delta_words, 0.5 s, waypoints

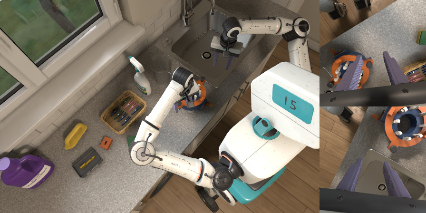R 228 974 662, 0 100 0, -93 0 36, 50. L 29 974 444, 0 100 0, -89 0 -45, 50. Base. Camera 1211, -7 91 42, 100 8 0

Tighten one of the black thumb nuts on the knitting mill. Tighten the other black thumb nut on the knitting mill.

done
